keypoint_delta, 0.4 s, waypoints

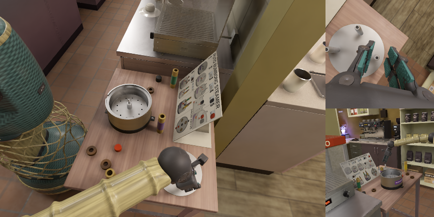R 164 653 184, 40 91 9, 22 0 -98, 35. Camera 756, 8 79 60, 100 -10 0

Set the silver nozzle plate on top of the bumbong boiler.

R500510500501500499501500499
